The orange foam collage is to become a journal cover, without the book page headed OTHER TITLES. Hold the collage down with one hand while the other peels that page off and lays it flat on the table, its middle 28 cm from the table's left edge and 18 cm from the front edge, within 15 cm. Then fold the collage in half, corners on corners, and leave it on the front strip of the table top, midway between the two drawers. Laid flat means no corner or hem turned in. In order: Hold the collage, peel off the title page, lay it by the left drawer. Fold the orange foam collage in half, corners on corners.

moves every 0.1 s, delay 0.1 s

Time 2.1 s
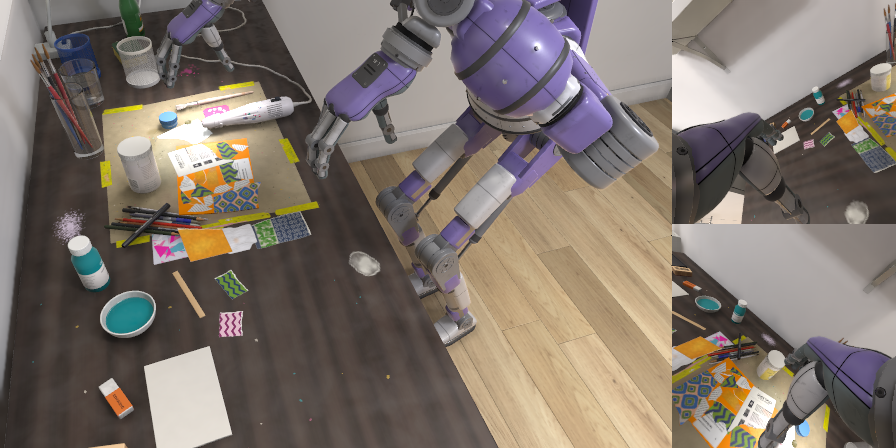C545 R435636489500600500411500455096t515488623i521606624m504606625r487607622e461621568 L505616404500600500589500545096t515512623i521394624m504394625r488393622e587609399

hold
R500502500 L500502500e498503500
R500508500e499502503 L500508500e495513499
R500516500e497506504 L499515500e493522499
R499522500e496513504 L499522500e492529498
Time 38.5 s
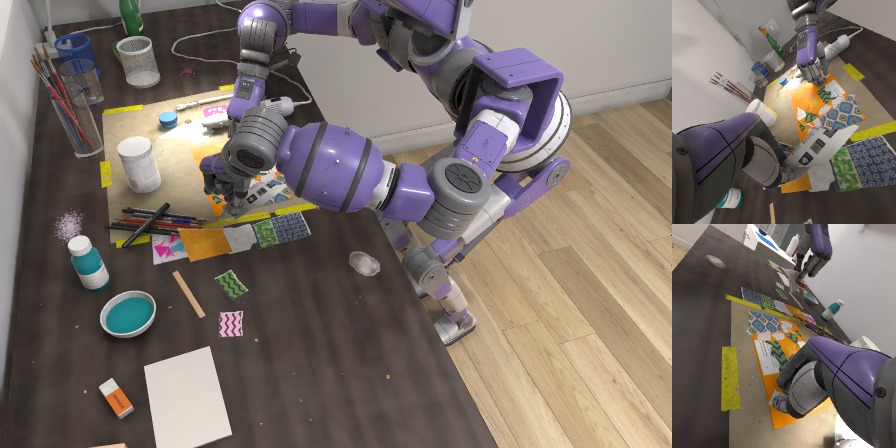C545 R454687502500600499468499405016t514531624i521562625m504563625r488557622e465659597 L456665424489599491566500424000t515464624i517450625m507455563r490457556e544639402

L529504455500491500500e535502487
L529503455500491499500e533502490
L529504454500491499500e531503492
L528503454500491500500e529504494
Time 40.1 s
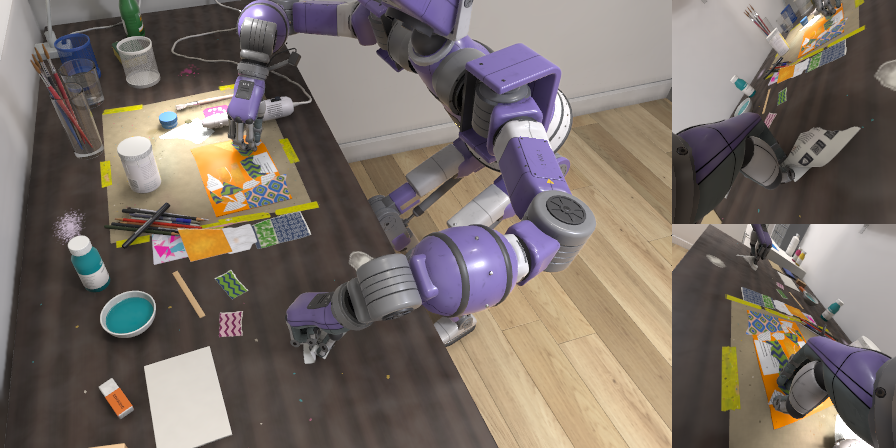C545 R454687502500600499468499405016t514531624i521561625m504563625r488557622e465659597 L491686371493599487588500452000t515464624i517450625m507455563r490457556e579647395

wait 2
L500501500
L500503500
L500505500
L499506500
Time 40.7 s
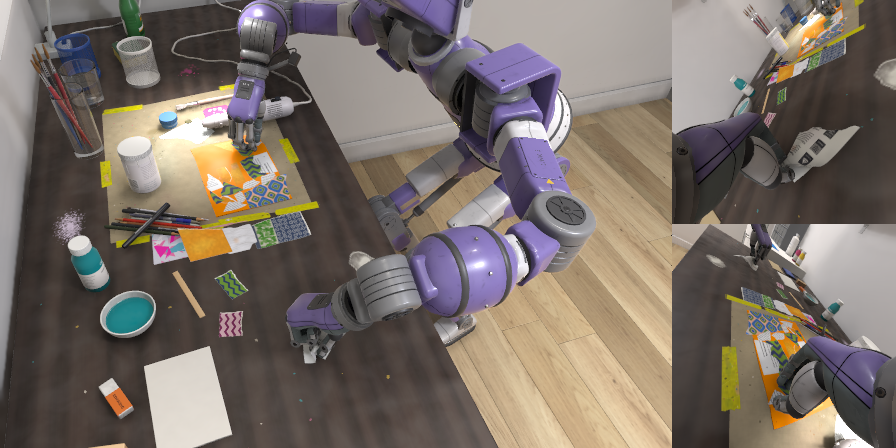C545 R454687502500600499468499405016t514531624i521561625m504563625r488557622e465659597 L491687371493599487588500452000t515464624i517450625m507455563r490457556e579647395

L500506500
L500507500
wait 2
L499506499t501493497i502508497r500500501
L499505499t500505500i499492501m500501504r500501504
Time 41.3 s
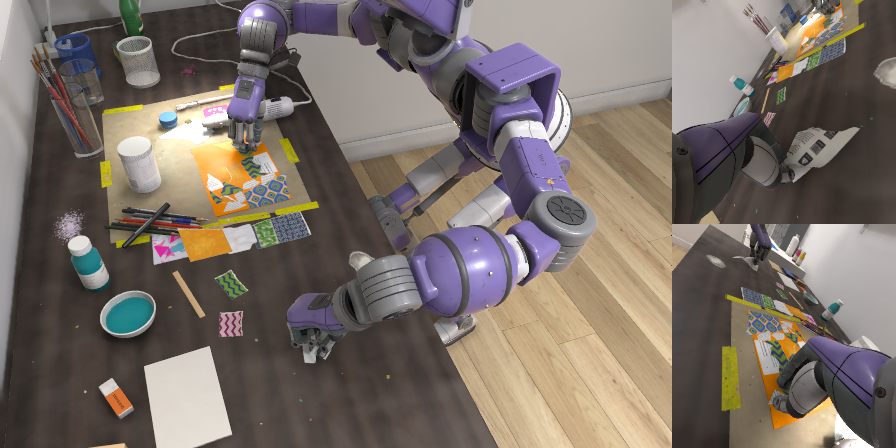C545 R454687502500600499468499405016t514532624i521562625m504563625r488557622e465659597 L491687371493599487588500452000t515464624i517450625m507455563r490457556e579647395

L500504500t500519500i498473501m499500507r500501505
L500503500t500523500i498469500m499502508r500503507
Lt500522500i498469499m500501507r500502507
Lt500511500i499477498m500501504
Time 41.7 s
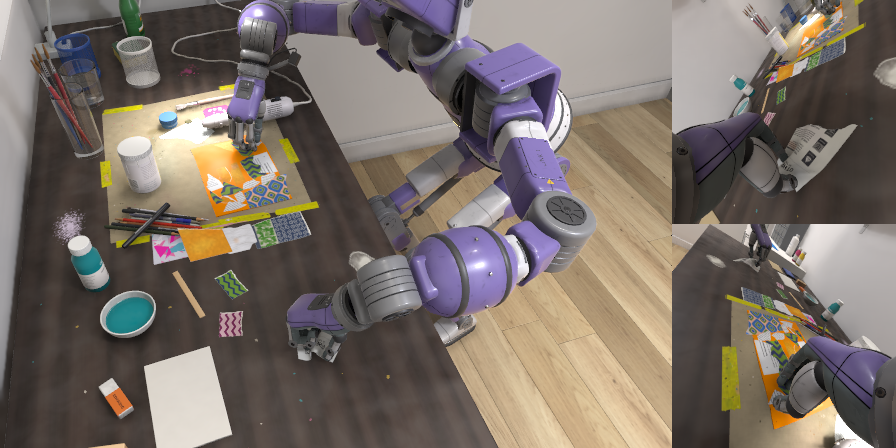C545 R454687502500600499468499405016t514532624i521562625m504563625r488557622e465659597 L491687371493599487588500452025t515483624i516428625m506456571r490460563e579647395

Lt500504500i500485498m500500502
Lt500503500i500495500
Li500505502
Li500508502
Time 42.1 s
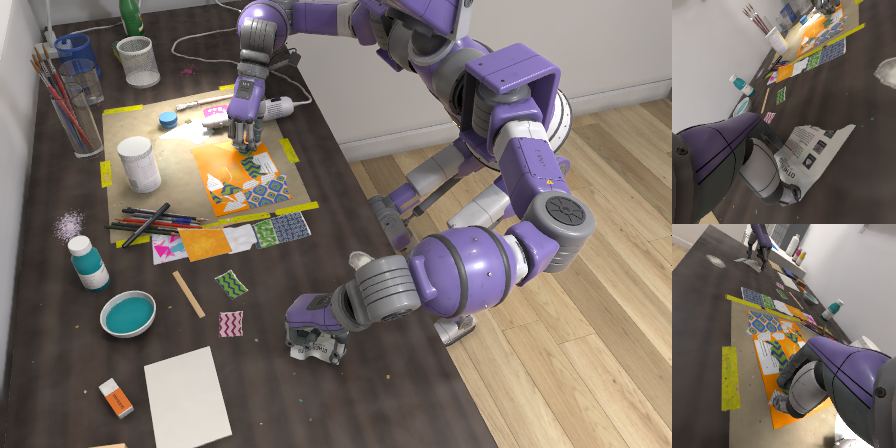C545 R454687502500600499468499405016t514532624i521561625m504563625r488557622e465659597 L491687371493599487588500452039t515487624i515411624m506457574r490460566e579647395

Lt500499500i500505501
Lt501490500i501510500m500500499r500499499
Lt501480498i501519499m500500497r500500497
Lt502473495i502526496
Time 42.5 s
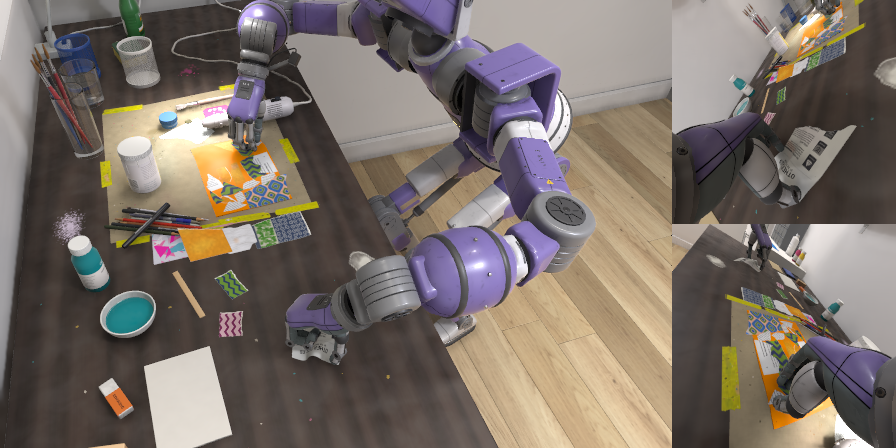C545 R454687502500600499468499405016t514532624i521561625m504563625r488557622e465659597 L491687371493599487588500452030t515484624i515420625m506457573r490460565e579647395

Lt502482496i502517496m500500497r500500497
Lt500492499i501507499m500500497r500500497
Lt499501502i499499502m500500497r500500497
Lt499504502i499496502m500500497r500500497
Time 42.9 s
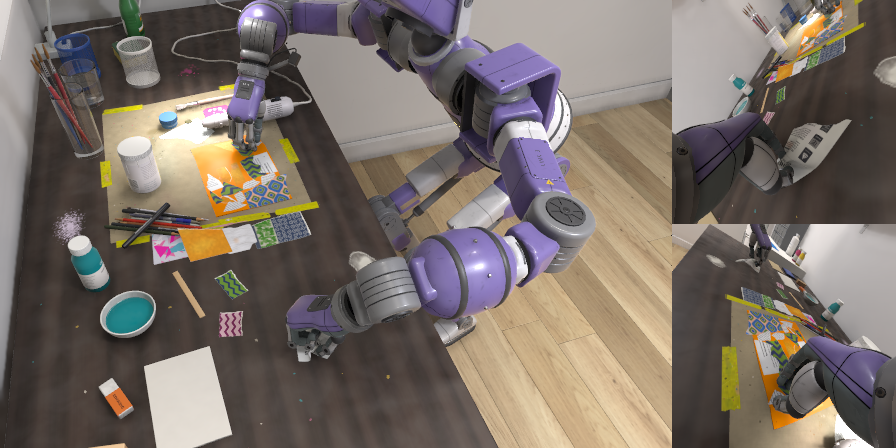C545 R454687502500600499468499405016t514531624i521561625m504563625r488557622e465659597 L491687371493599487588500452000t516462621i517440622m506457569r490460561e579648395

Li499497502m500500497r500499497
Lt500502501i499497501m500499498r500499499
Li499496501m500499500r500499500
Lt500502501i499495501m500500502r500499501
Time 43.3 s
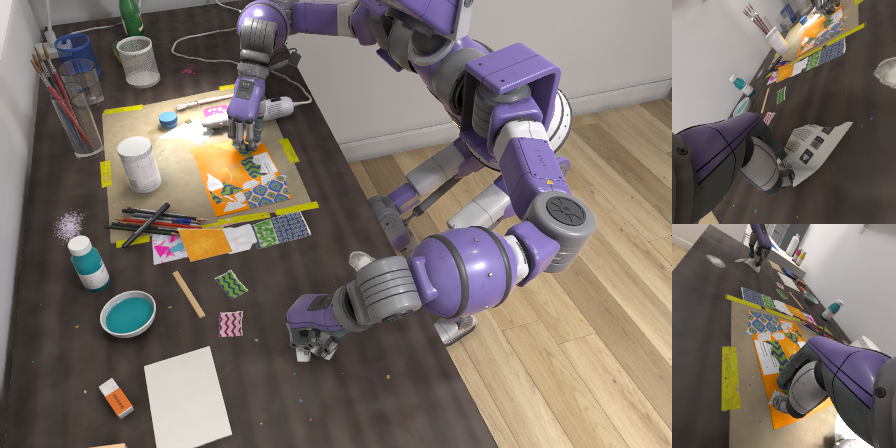C545 R454687502500600499468499405016t514531624i521561625m504563625r488557622e465659597 L491687371493599487588500452004t516466623i516438624m506456566r490459559e579647395

Lt499510502i499489502m500501503r500500503
L500501500t499521502i499482502m500501504r500501506
Lt500524501i500480501m500501504
Lt501520500i500483500m500501504r500501504
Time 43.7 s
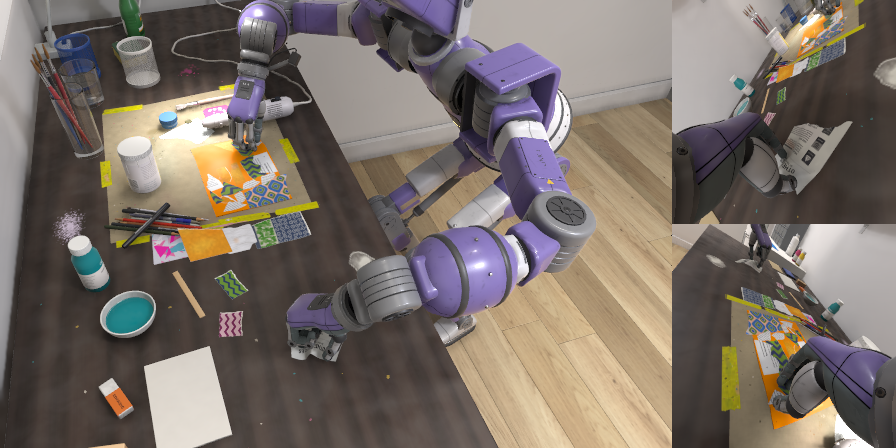C545 R454687502500600499468499405016t514531624i521561625m504563625r488557622e465659597 L491687371493599487588500452028t515483625i515423626m506457570r490460564e579647395

L499502499t501514499i500487499m500499504r500500502
Lt500507499i500491499
L499501500t500501499
Lt500499500i500499500
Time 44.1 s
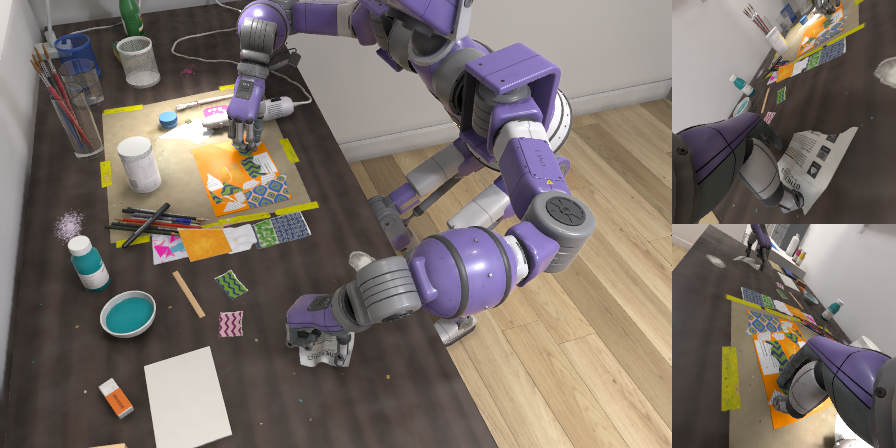C545 R454687502500600499468499405016t514531624i521561625m504563625r488557622e465659597 L491687371493599487588500452047t515495624i515409625m506456574r490460566e579647395

Lt500491501i500509501m500500499r500500499
Lt501484500i501517500m500500497r500500497
Lt501478499i501522499
L500501500t501484498m500500497r500500497
Lt500494499i500505499m500500497r500500497
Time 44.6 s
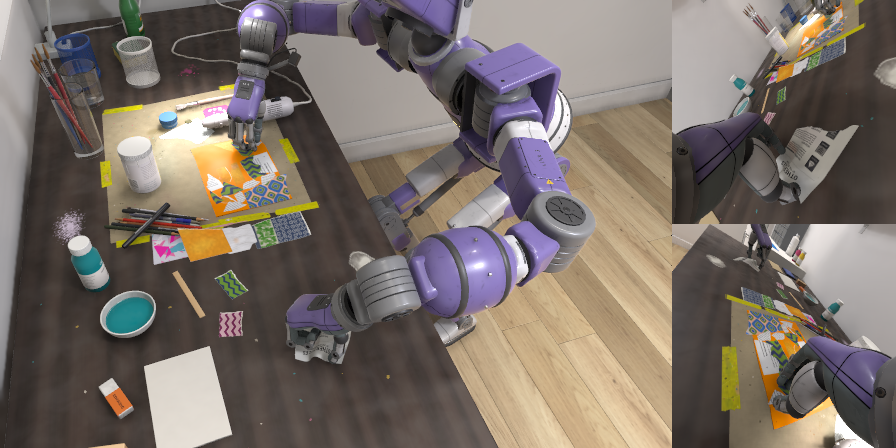C545 R454687502500600499468499405016t514531624i521561625m504563625r488557622e465659597 L491687371493599487588500452019t516477624i516429625m506456572r490460563e579647395

Lt499504501i499495501m500500497r500500497
Li499495501m500500497r500499498
Lt500503501m500500501r500499501
Li500499500m500500503r500500503
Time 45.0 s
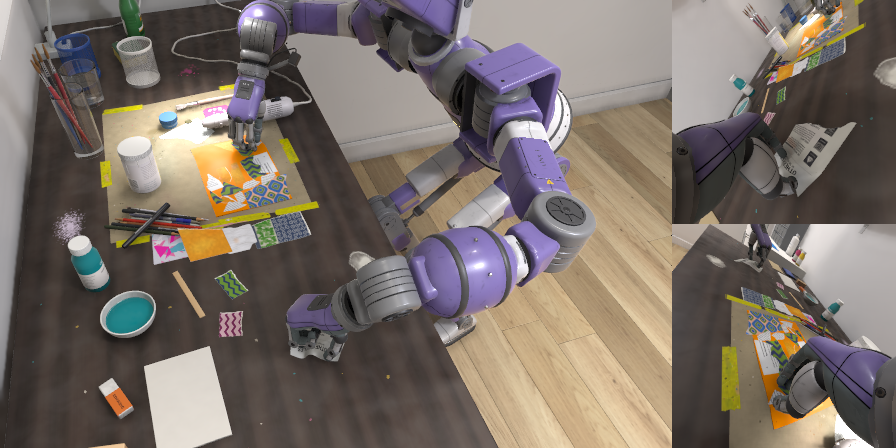C545 R454687502500600499468499405016t514531624i521561625m504563625r488557622e465659597 L491687371493599487588500452020t515477624i515428625m506456568r490459560e579647395

hold
Lt500506501i500495501m500500502r500501502
Lt500516501i500485501m500500503r500500503
Lt500522500i500480500m500500503r500500503
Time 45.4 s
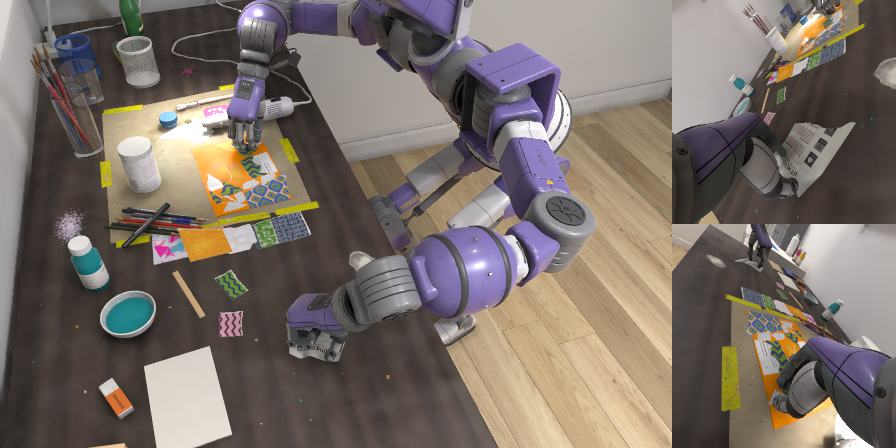C545 R454687502500600499468499405016t514531624i521561625m504563625r488557622e465659597 L491687371493599487588500452028t515482625i515423626m506456572r490460564e579647395

Lt500520499i500482499
Lt500514499i500487499
Lt500505499i500494499
Lt500499500i500501500
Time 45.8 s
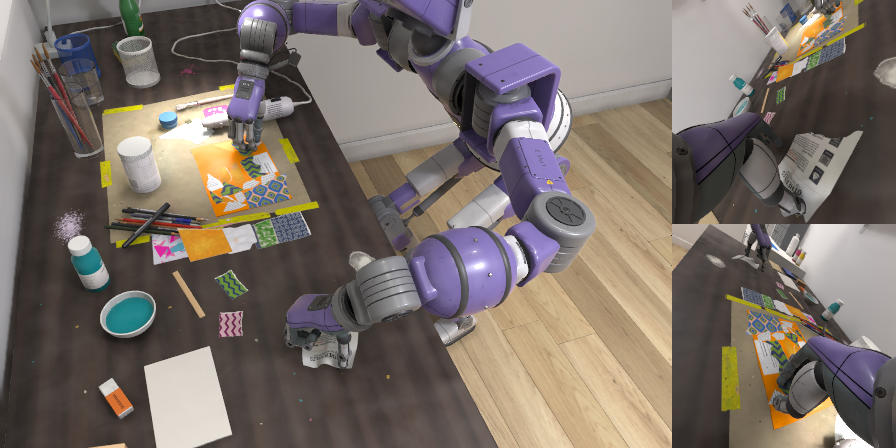C545 R454687502500600499468499405016t514531624i521561625m504563625r488557622e465659597 L491687371493599487588500452058t515503624i515403625m506456574r490460566e579647395

hold
hold
hold
L500496500
L500491500t500496500i500504500
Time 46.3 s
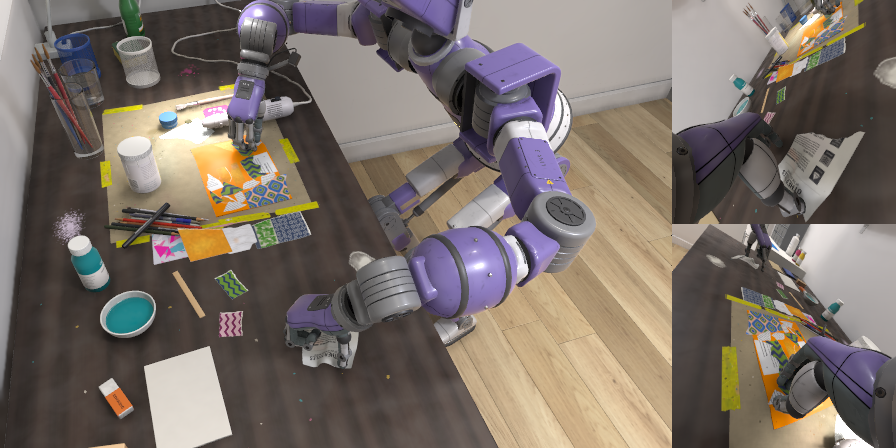C545 R454687502500600499468499405016t514531624i521561625m504563625r488557622e465659597 L491686371493599487588500452055t515501624i515405625m506456574r490460566e579647395

L499489500t500491500i500510500
L499489500t500487500i500513500
L499490500t500488500i500513500
L500493500t500489500i500513500
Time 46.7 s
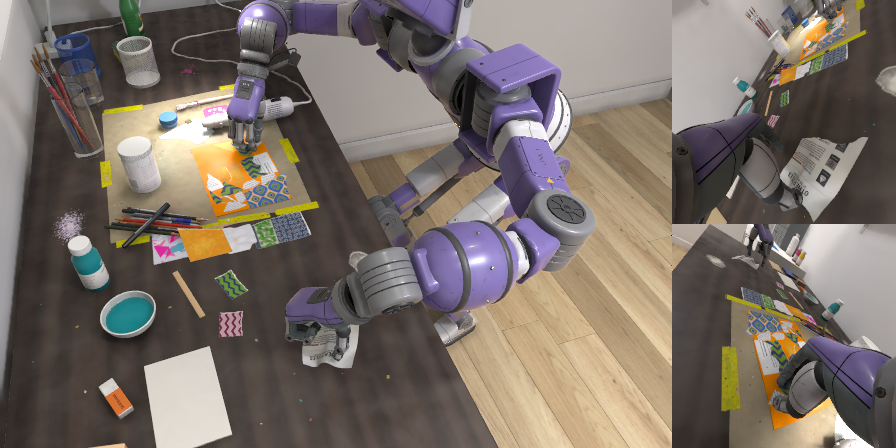C545 R454687502500600499468499405016t514531624i521561625m504563625r488557622e465659597 L491682371493599487588500452035t515488624i515419625m506456574r490460566e578646395

L500497499t500490500i500512500
L500499499500499500500t500491500i500512500
L499499499501498500500t500491500i500511500
L500499498501496500500t500491500i500505500
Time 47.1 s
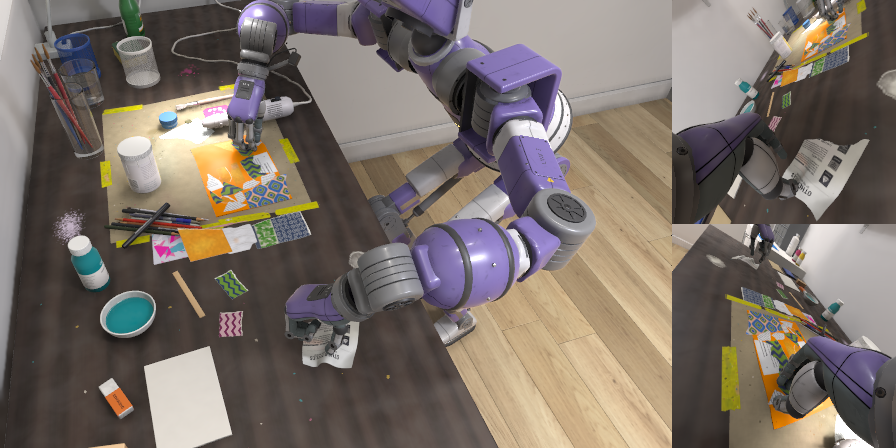C545 R454687502500600499468499405016t514531624i521561625m504563625r488557622e465659597 L491681371493599488589500454016t515477624i515434625m506456574r490460566e578646395

L500499498501494499500t500490500i500505500
L500499498501493499500t501497499i501506499
L500500498501492500500t502485495i503519494m500500498r500500498
L500500498501492500500t500498500i500501500m500500501r500501500
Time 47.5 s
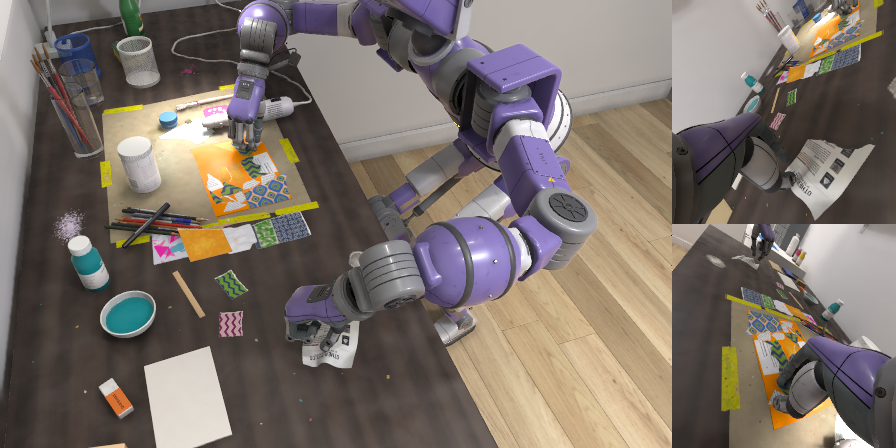C545 R454687502500600499468499405016t514531624i521561625m504563625r488557622e465659597 L491680370495599489593500463000t516466623i516445624m506456574r490459566e579646395

L500500498501492499500t501491498i501506498m500500499r500500499
L500500498501492499500t499506502i498491503m500500501r500500501
L501500498501492500500t500499500i500501500
L501500498502492500500t499505502i499493502
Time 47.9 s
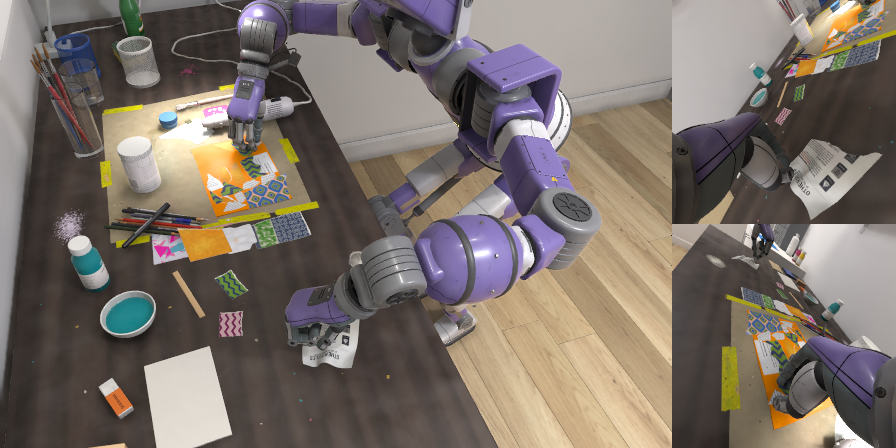C545 R454687502500600499468499405016t514531624i521561625m504563625r488557622e465659597 L491680369497599490597500474000t515464623i516444625m506456574r490460566e581646395

L500501498502492500500
L499501498501493500500
L500501499501493499500
L500501498501492499500
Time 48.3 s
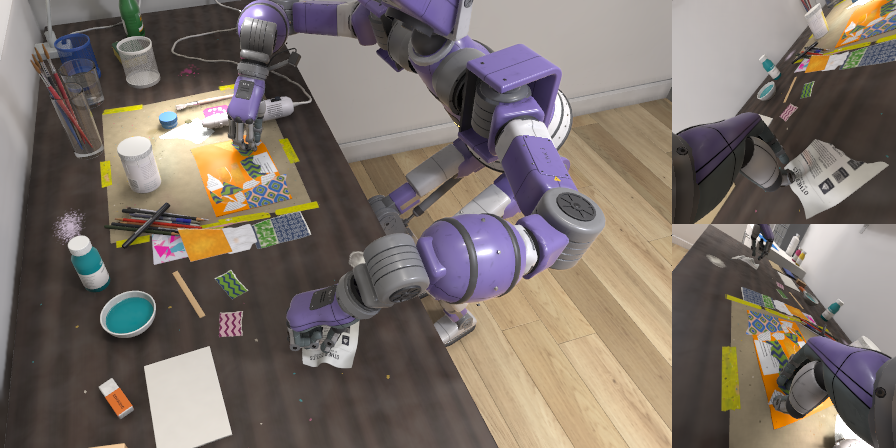C545 R454687502500600499468499405016t514531624i521561625m504563625r488557622e465659597 L492681368499600492599500485004t515467625i516440625m506456574r490460566e581646395

L500501498501493500500
L500501498501494500500
hold
hold
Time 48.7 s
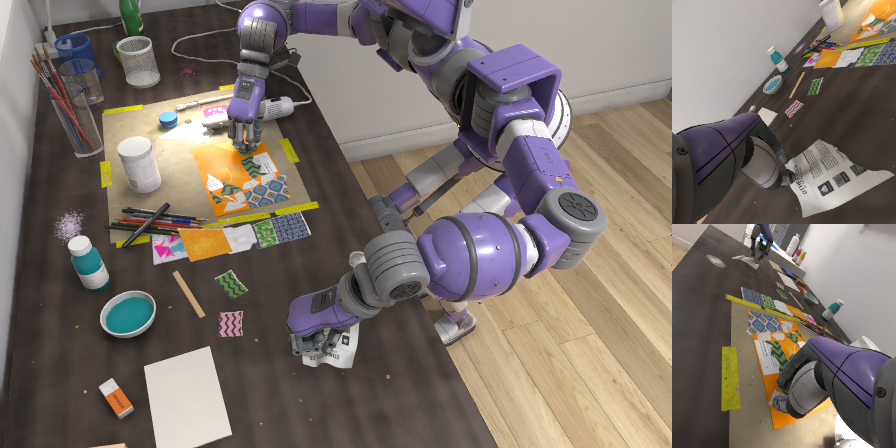C545 R454687502500600499468499405016t514531624i521561625m504563625r488557622e465659597 L492681368500600493600500493004t515467625i516440625m506456574r490460566e582646395

hold
L499503499
L499506498
L499509499
L499509500t500502500i499498500
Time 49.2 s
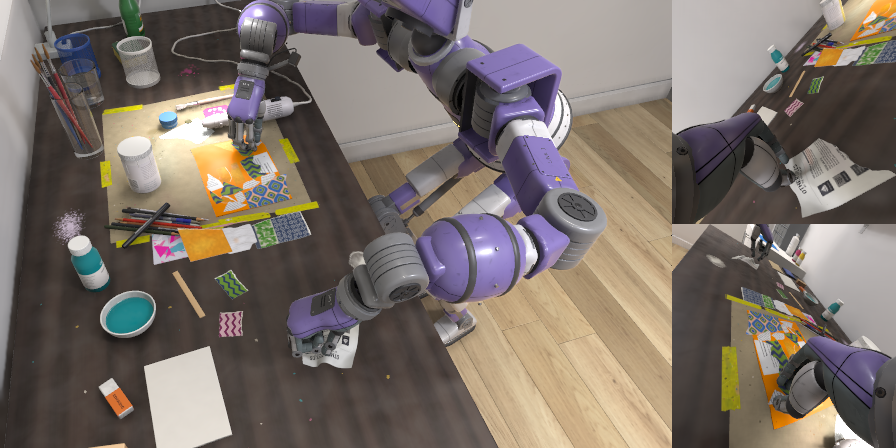C545 R454687502500600499468499405016t514531624i521561625m504563625r488557622e465659597 L492682367500600493600500493004t515467625i516440625m506456574r490460566e582646395

L500508500t500503500i499496500
L500506500
L500505500i500498500
L499505500
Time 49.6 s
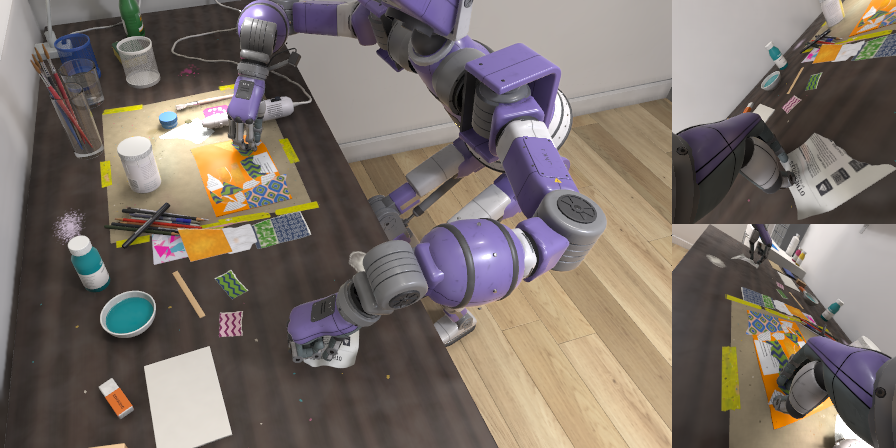C545 R454687502500600499468499405016t514531624i521561625m504563625r488557622e465659597 L491685367500600493600500493008t515470625i515437625m507456574r490460566e582647395

L500504500
L500503500
L500502500
hold
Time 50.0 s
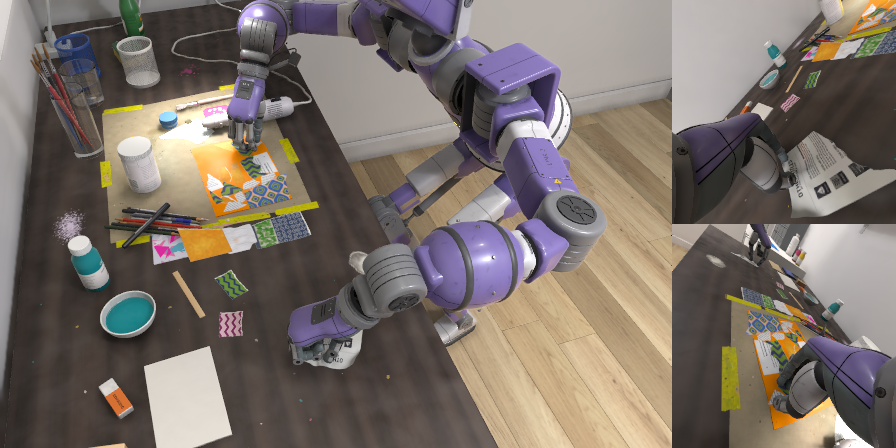C545 R454687502500600499468499405016t514531624i521561625m504563625r488557622e465659597 L492687367500600493600500493008t515470624i515436625m507456574r490460566e583647395

hold
L499493500
L499484500
L499480500e498493500
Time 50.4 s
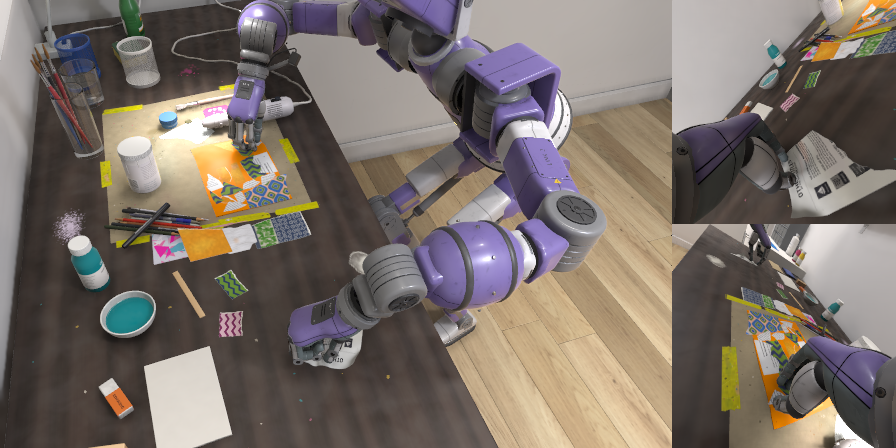C545 R454687502500600499468500405016t514531624i521561625m504563625r488557622e465659597 L491685367500600493600500493008t515470625i515436625m507456574r490460566e582647395

L500483499e499491500
L500490499e499495500
L500497500
hold
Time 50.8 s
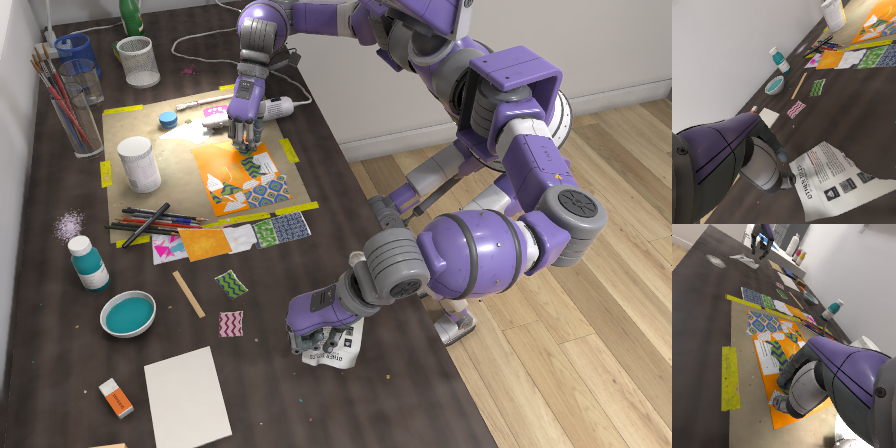C545 R454687502500600499468499405016t514531624i521561625m504563625r488557622e465659597 L491679367500600493600500493008t515470625i515436625m507456574r490460566e582645395

hold
R500493502 L498496505500501500500
R500481503500501499500 L495492511500503500500
R499478504500507499500t500498500i500503500m500502500r500508500 L492486518500506500500
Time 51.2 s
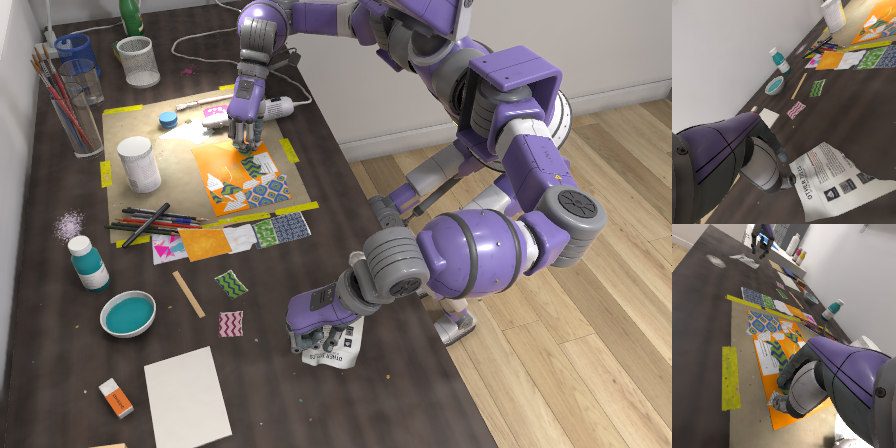C545 R454685502501600500468500405015t515532624i521562625m504561625r488557622e464657597 L491678369500600493600500492008t515470625i515436625m507456574r490460566e581644395

R499484504500514498500m500503500 L491483524499508501500t500503500i499498500
R500489503500518497500 L488481530499510501500t500508500i499492500
R500491503500520497500t501497500i500503500m500503500r500504500 L486481536499511500500t501513500i500487500
R499492503500519497500t501492500i500508500m500508500r500508500 L485484538499511500500t500516500i500484500
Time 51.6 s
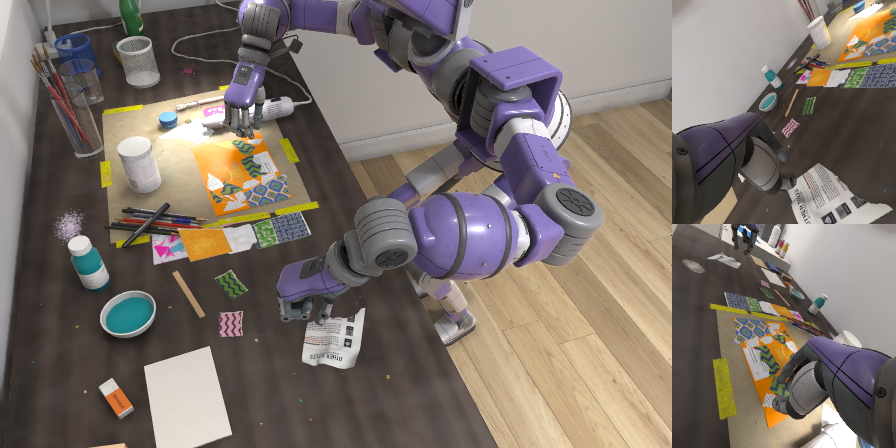C545 R454678504504600499449501414020t514530624i521564625m504564625r488565622e463655596 L487671380498600492598500479016t515475625i515431625m507456574r490460566e578643395

R499492503500519497500t500487500i500513500m500513500r500511500 L485487540499511501500t500513500i500487500
R500491503501519496500t500483500i500516500m500516500r500516500 L484491541500512501500e486495500
R500492504501520496500t500485500i500514500m500514500r500514500e495492492 L483495542500512501500e485495501
R499492504500520497500m500509500r500510500 L483499542500512501500
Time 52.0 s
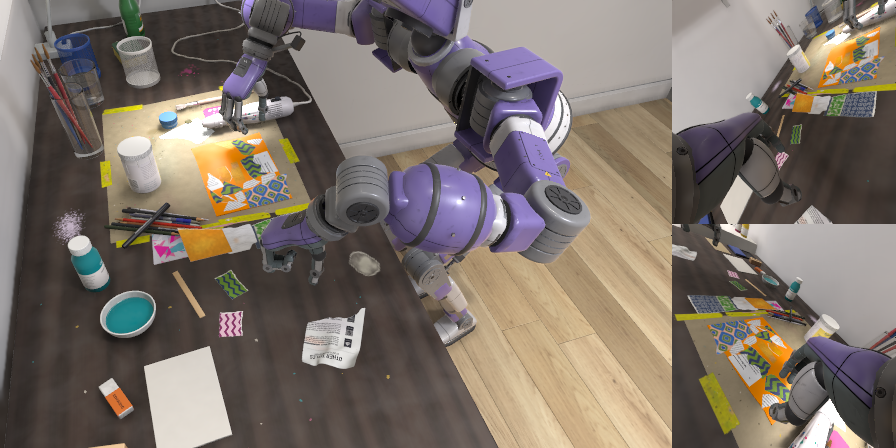C545 R454675505509600498427505431051t515514624i521580625m504580625r488580622e462653593 L480666397496600491593501463038t515490625i515416625m506456574r490460566e572641395

R499492504500519497500 L483501542499511501500
R500493505501519497500 L483502543499512500500
R499494506501520497500 L483502542499512500500
R499494506500520497500 L484502542500512501500e477497504
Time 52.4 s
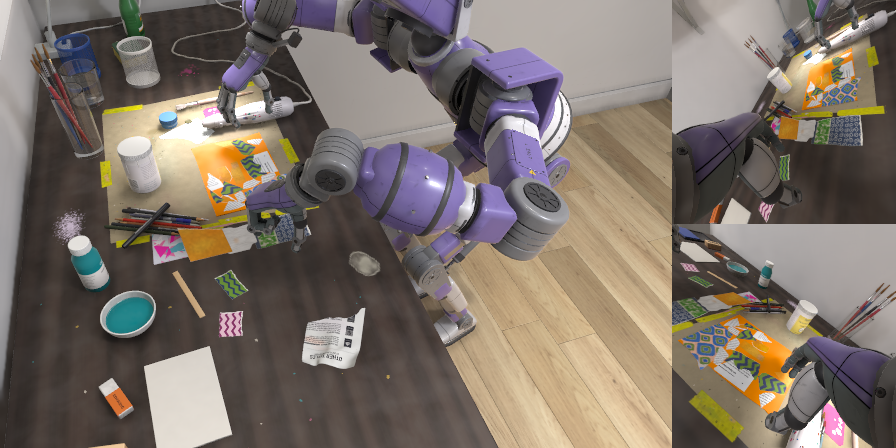C545 R454671507512599496411509455063t515508624i521586625m504586625r487587622e460650590 L473666415493599490585501448039t515490625i515416625m506456574r490460566e563641396

R499494507500519497500e498489496 L484502542500511501500
R500495507500519497500e499483499 L484501541500511501500
R500497508501519496500e500479501 L484502541499511501500
R500497508501519496500e501478502 L483501542499512501500
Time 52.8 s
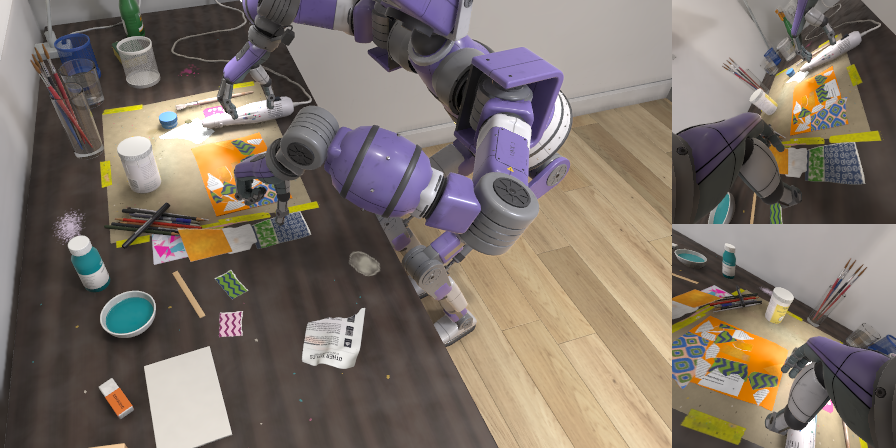C545 R454669510515599491402513482064t515508624i521586625m504586625r487587622e460643589 L466667432491599491575501434039t515490625i515416625m506456574r490460566e552640398

R500497509500519497500e503477503 L484502542499512501500
R499498509500519497500e503480502 L483503542500512501500
R500499509500519497500e504479503 L484504542499511501500
R500500510500520496500e503481501 L483506542499511501500
